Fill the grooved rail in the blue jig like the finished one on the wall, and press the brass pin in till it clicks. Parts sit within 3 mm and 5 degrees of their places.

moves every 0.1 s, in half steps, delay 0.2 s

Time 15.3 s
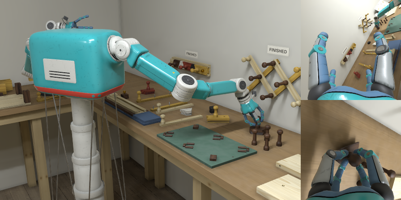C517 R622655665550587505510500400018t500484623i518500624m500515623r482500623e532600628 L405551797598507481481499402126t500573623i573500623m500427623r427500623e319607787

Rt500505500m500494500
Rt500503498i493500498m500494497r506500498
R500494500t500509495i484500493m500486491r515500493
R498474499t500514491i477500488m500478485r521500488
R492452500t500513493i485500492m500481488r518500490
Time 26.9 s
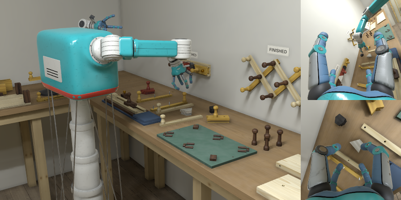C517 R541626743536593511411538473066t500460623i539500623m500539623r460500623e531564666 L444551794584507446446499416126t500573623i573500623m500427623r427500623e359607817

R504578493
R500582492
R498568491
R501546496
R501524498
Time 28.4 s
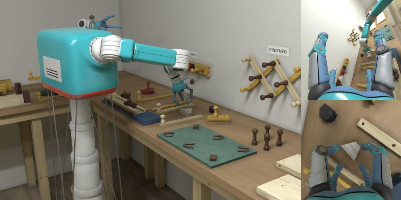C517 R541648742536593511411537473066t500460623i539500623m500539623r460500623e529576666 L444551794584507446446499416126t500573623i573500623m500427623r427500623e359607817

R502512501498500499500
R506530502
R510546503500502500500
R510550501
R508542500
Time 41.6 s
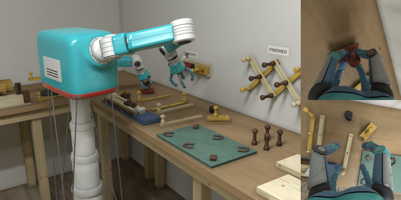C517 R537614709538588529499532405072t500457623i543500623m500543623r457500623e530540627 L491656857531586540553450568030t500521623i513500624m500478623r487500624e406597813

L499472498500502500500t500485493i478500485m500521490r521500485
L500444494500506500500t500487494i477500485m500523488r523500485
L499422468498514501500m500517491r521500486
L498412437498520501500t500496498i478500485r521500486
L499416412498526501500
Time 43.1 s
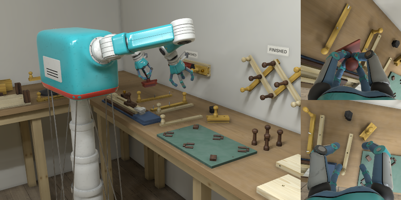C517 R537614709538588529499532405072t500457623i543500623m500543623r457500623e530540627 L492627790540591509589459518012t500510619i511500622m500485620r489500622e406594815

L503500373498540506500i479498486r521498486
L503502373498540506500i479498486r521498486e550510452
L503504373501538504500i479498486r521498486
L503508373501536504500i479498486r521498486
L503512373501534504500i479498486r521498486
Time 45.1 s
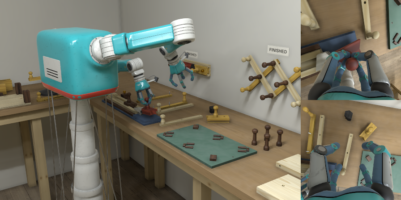C517 R537614709538588529499532405072t500457623i543500623m500543623r457500623e530540627 L490645719527595484582468452012t500510619i511500622m500485620r489500622e430601784

L501508498507514506500i479496486r521496486
L501510498507512504500i479496486r521496486
L501510498507512506500i479496486r521496486
L501510498507512506500i479496486r521496486
L496506507503508503500i479496486r521496486
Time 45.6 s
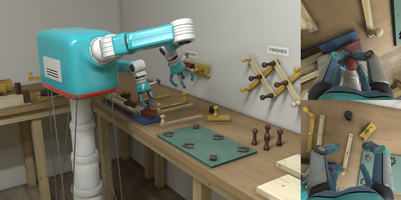C517 R537614709538588529499532405072t500457623i543500623m500543623r457500623e530540627 L491648719521597486577475441012t500510619i511500622m500485620r489500622e432599781

L490502514i479496486r521496486
L486502519i479495486r521495486
L485502521t500499499i479495486r521495486e484510518
L485500523i479495486m500518489r521495486e484510518
L484500526502500501500i479495486r521495486
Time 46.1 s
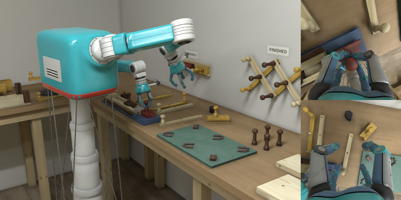C517 R537614709538588529499532405072t500457623i543500623m500543623r457500623e530540627 L489649722519597487575477438012t500510619i511500622m500485620r490500622e430599784

L479500535i479495486r521495486
L471500548i479495486r521495486
L463500562498500499500t500499500i479495486r521495486
L458500571495500496500i479495486r521495486
L454500576495500496500i479495486m500519489r521495486
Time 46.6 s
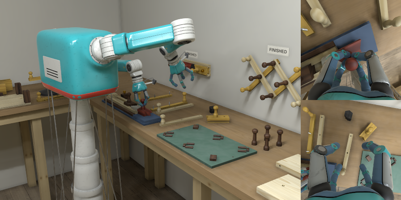C517 R537614709538588529499532405072t500457623i543500623m500543623r457500623e530540627 L482649733519597486575477438012t500511619i511500622m500485620r490500622e423600795

L455500574497500497500i479495486r521495486
L457500573498500499500i479495486r521495486
L458500569i479495486r521495486
L461500566i479495486m500518489r521495486
L462500564i479495486r521495486
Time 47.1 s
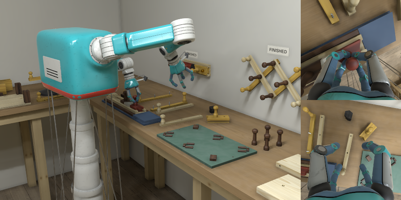C517 R537614709538588529499532405072t500457623i543500623m500543623r457500623e530540627 L471650753521596483574473439012t500511620i511500622m500485620r489500622e406600811

L466498557i479495486r521495486
L471498548i479495486r521495486
L483500528i479495486m500519489r521495486
Li479495486r521495486
Li479495486r521495486
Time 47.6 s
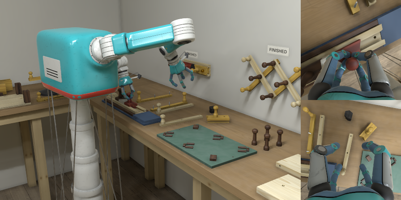C517 R537614709538588529499532405072t500457623i543500623m500543623r457500623e530540627 L463650766521596483574473439012t500511620i511500622m500485620r489500622e394597819

Li479495486m500518489r521495486
Li484498490m500514492r517498490
L498498499t500499500i494498497m500505498r506498497
L497496497t500501500i501500500m500499500r499500500
Lt500502500i502500500m500498500r498500500
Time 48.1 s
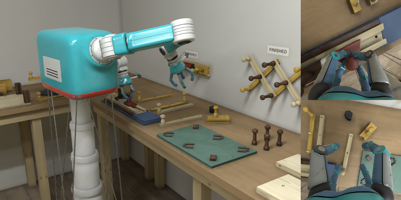C517 R537614709538588529499532405072t500457623i543500623m500543623r457500623e530540627 L463650766521596483574473439013t500511620i511500622m500485620r489500622e394597819

L497496497t500504500i503500500m500497500r497500500
Lt500505500i503500499m500496500r496500499
L499492498t500514502i517500500m500486502r484500500
L499472498t500518503i522500500m500482502r480500501
L500446500t500515502i517500500m500487502
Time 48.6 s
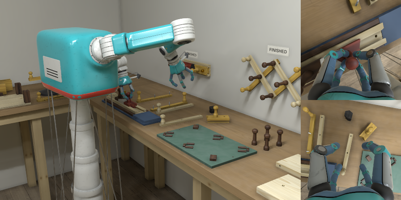C517 R537614709538588529499532405072t500457623i543500623m500543623r457500623e530540627 L463649765521596483575473439027t500519621i518500622m500479621r482500622e394597820

L498422506502496499500i509500500
L493408515507490498500t500504501
L485420550512480495500r498500500
L478442587519472493500
L472454606522464490500
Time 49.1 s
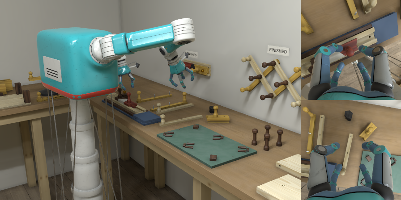C517 R537614709538588529499532405072t500457623i543500623m500543623r457500623e530540627 L462630771524596490579474444055t500534623i534500623m500466623r466500623e394587824

L472458608523460486500
L472460608522460484500
L474460607522464484500
L475466597517470484500
L478470585512478487500
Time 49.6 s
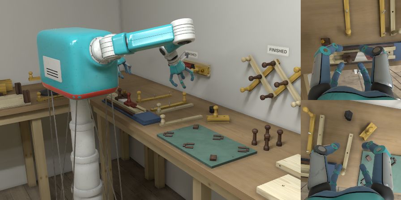C517 R537614709538588529499532405072t500457623i543500623m500543623r457500623e530540627 L455619802535592519591472469055t500535624i535500623m500466623r466500623e376576831

L483478562509488492500
L490484539505494497500
L496492520
L497494510
hold
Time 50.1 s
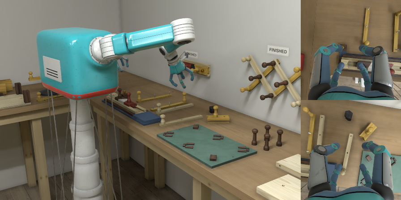C517 R537614709538588529499532405072t500457623i543500623m500543623r457500623e530540627 L452614817538588530592468478055t500535624i535500623m500466623r466500623e366571833

hold
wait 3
L501498498
hold
hold
L498498499
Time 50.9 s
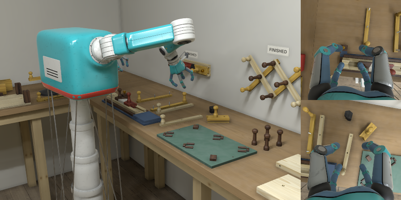C517 R537614709538588529499532405072t500457623i543500623m500543623r457500623e530540627 L452614817538588529592468477055t500535624i535500623m500466623r466500623e366571833

hold
R502498501501498498500t500503500i497500500m500497500r503500500
R515502505495488496500t500505499i493500499m500493499r507500499
R531506507487476494500t500503500i497500500m500497500r502500500
R542508513478462489500t500506499i492500499m500492499r508500499
R550510515473452486500t500499500i501500500m500501500r499500500
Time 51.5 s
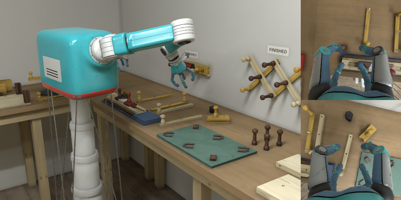C517 R540615710537588529509527404064t500461623i538500623m500539623r461500623e530540628 L452614817538588530592468477055t500535624i535500623m500466623r466500623e366571833

R552510516469446484500e505492533
R552508516467442484500
R548508514467440486500
R546510514467440486500
R546510514468440488500
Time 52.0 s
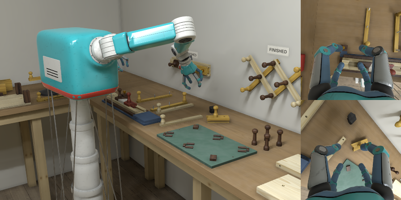C517 R554618715537590522557496418065t500460623i539500623m500539623r461500623e532539637 L452614817538588530592468477055t500535624i535500623m500466623r466500623e366571833

R546508514468440488500
R546508514468440488500
R548510514467438490500e501504544
R550510513467438492500
R552508516467440492500
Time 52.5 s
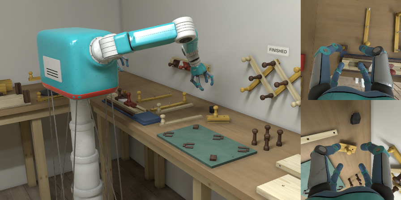C517 R567622719536592514589470466066t500460623i539500623m500539623r461500623e533541647 L452614817538588530592468477055t500535624i535500623m500466623r466500623e366571833

R552512516471444493500
R552512516475452494500
R543510511482468497500
R531504507492484498500
R518502503498494499500
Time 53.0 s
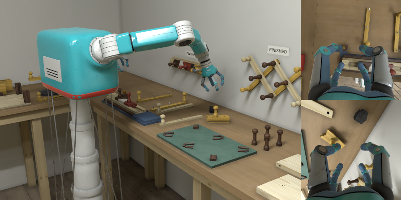C517 R582626723536593508591463517066t500460623i539500623m500539623r461500623e533547658 L452614817538588530592468477055t500535624i535500623m500466623r466500623e366571833

R508498500
R502496501
hold
hold
hold
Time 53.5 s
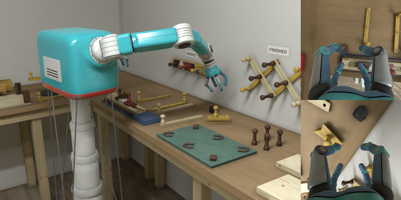C517 R584626724536593508591463520066t500460623i539500623m500539623r461500623e533549660 L452614817538588530592468477055t500535624i535500623m500466623r466500623e366571833

B500500505
B500500519
R498498501 B500500537
B500501548
L496498501 B500503546
R502498501 B500505535
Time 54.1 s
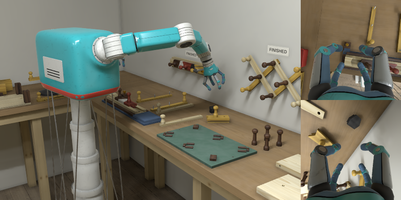C517 R581626739535593511589463528066t500460623i539500623m500539623r461500623e536549671 L441614820535588533594468486055t500535624i535500623m500466623r466500623e354571828

B500506517
R502496494 L503498497
hold
L499496498
R498498501
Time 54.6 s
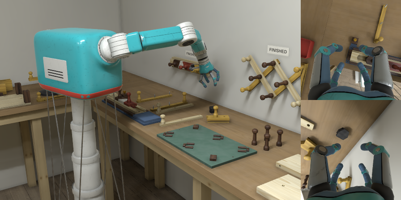C517 R579626749534593513587463533066t500460623i539500623m500539623r461500623e538549679 L434614821533588535594468492055t500535624i535500623m500466623r466500623e346571823

hold
hold
hold
R499516498 B500500500
R501538498
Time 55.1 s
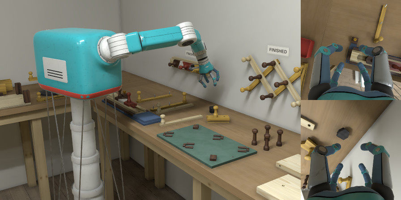C517 R579626749534593513587463534066t500460623i539500623m500539623r461500623e537549678 L433614821533588535594468492055t500535624i535500623m500466623r466500623e346571823

R501558496
R504570495501500498500
R501570496
R501558496
R499540496
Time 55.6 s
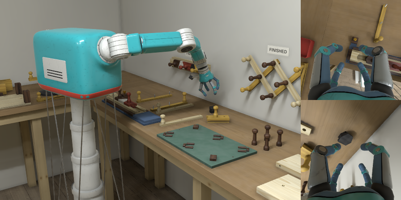C517 R579642749535593514587463534066t500460623i539500623m500539623r461500623e537559681 L434615821533588535594468492055t500535624i535500623m500466623r466500623e346571823

R499522498
R500510500
R500502500
hold
hold
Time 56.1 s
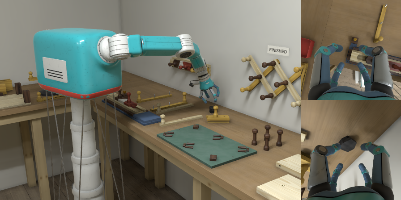C517 R580649749535593514586463534066t500460623i539500623m500539623r461500623e536564683 L433614822533588535594468492055t500535624i535500623m500466623r466500623e346571823

R499498498
R499500498
R501514496501492498500
R505530497499486498500
R509546498498488499500
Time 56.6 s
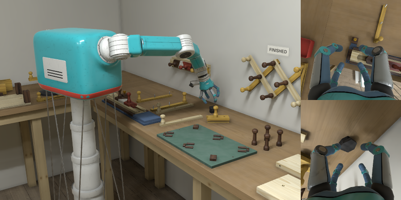C517 R580651749535593515586462535066t500460623i539500623m500539623r461500623e536565683 L433614821533588535594468492055t500535624i535500623m500466623r466500623e346571823

R510550503500494500500
R508542502
R506528502
R502512499
hold
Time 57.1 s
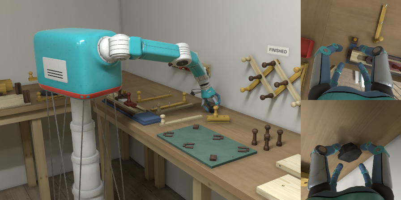C517 R582663749534593516583462540066t500460623i539500623m500539623r461500623e532576686 L433614821533588535594468492055t500535624i535500623m500466623r466500623e346571823

hold
hold
hold
hold
R500496500
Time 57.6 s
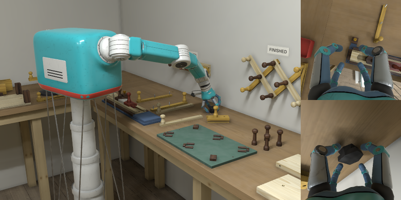C517 R582663749534593516583462540066t500460623i539500623m500539623r461500623e532576687 L433614821533588535594468492055t500535624i535500623m500466623r466500623e346571823

hold
hold
hold
R499496498i496500501r504500501
hold
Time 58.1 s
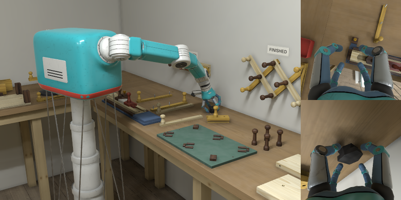C517 R582663749534593516583462540066t500460623i539500623m500539623r461500623e532576687 L433614821533588535594468492055t500535624i535500623m500466623r466500623e346571823

Ri496500501r504500501
Ri496500501r504500501
Ri496500501r504500501
Ri496500501r505500501
Ri495500500r505500500
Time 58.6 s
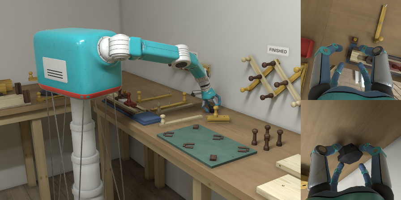C517 R582663749534593516583462540066t500460623i534500624m500539623r466500624e532576687 L433614821533588535594468492055t500535624i535500623m500466623r466500623e346571823

Ri494500500r506500500
Ri494500500r506500500
Ri494500499r506500499
Ri493500499r508500498
Rr507500499
R498494499
R498474499500502500500
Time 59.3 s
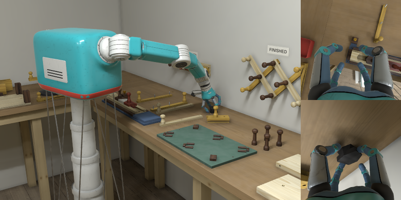C517 R582663749534593516583462540066t500460623i529500625m500539623r471500625e532576687 L433614821533588535594468492055t500535624i535500623m500466623r466500623e346571823

R492454498500508500500r507500498
R459454492500518500500
R420468480500530500500
R398478471500540500500
R390486469500546500500
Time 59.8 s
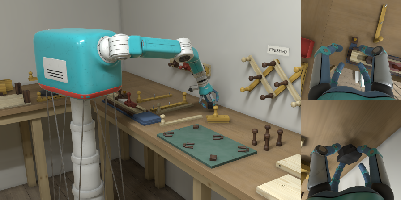C517 R573655747536593512588462529066t500460623i529500625m500539623r472500625e536564683 L434614821533588535594468492055t500535624i535500623m500466623r466500623e346571823

R384490469499552502500
R384492469501556502500
R384494469500558500500e489488524 Le500500500
R384494469500558500500e488496528
R384494469500558500500e484500531
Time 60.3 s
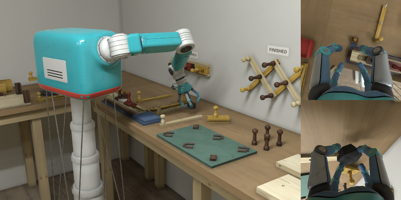C517 R543652738537593494591462485066t500460623i529500625m500539623r472500625e535557685 L433614821533588535594468492055t500535624i535500623m500466623r466500623e346571823

R386494470499558502500
R385494472499556502500
R383498471500556500500
R386498476500552500500
R387500479500546500500
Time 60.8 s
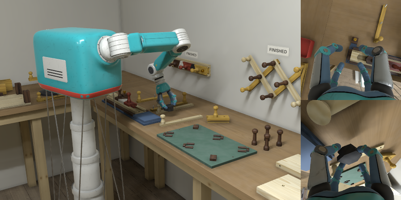C517 R512651729529593476571462441066t500460623i529500625m500539623r472500625e531559693 L433614821533588535594468492055t500535624i535500623m500466623r466500623e346571823

R398500486500538500500
R412502492500528500500
R439504501500516500500
R463504506500508500500
R481502507
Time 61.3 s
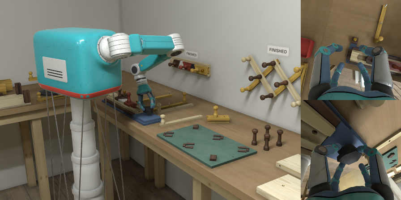C517 R487652726521593468550462422066t500460623i529500625m500539623r472500625e524565702 L433614821533588535594468492055t500535624i535500623m500466623r466500623e346571823

R493500504
hold
hold
hold
hold
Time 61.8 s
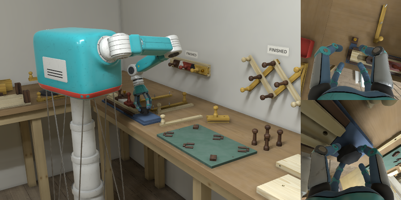C517 R485653727520593468549462421066t500460623i529500625m500539623r472500625e522566704 L433614821533588535594468492055t500535624i535500623m500466623r466500623e346571823

R497504503502498501500
R496508507503498503500
R495510509503498503500
R495508511
R490506512502500501500
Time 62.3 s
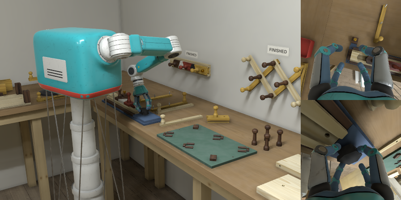C517 R484655728519593470550464421066t500460623i529500625m500539623r472500625e522568704 L433614821533588535594468492055t500535624i535500623m500466623r466500623e346571823

R489502516
R488500517
R486500519
R482498524
R481498528
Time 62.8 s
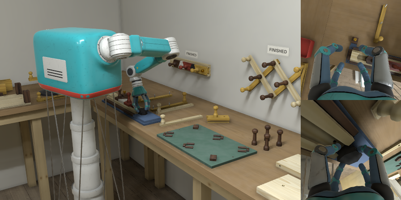C517 R482656733519594470550465421066t500460623i529500625m500539623r472500625e519569707 L433614821533588535594468492055t500535624i535500623m500466623r466500623e346571823

R488498517
R494498505
Ri494500499
hold
R498498501i496500499r505500499
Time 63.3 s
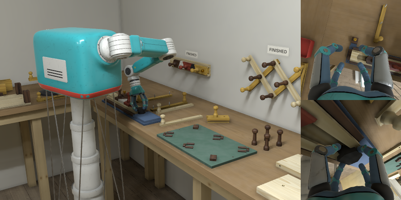C517 R479656736519594470550465421066t500460623i530500626m500539623r472500625e516570709 L434614821533588535594468492055t500535624i535500623m500466623r466500623e346571823

Ri498500500r502500500
Rt500499500i501500500m500501500r499500500
Rt500497500i502500500m500503500r498500500
Rt500496500i504500499m500504500r496500499
Rt500495500i505500499m500505500r495500499
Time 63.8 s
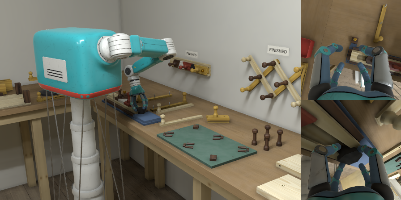C517 R479656736519594470550465421067t500459623i530500626m500540623r471500625e516570709 L433614821533588535594468492055t500535624i535500623m500466623r466500623e346571823

Rt500495500i514500498m500505500r488500498
Rt500499500i518500497m500502500r487500498
Rt500502500i514500497m500499500r491500499
Rt500503500i504500499
R501496498i498500500r499500500
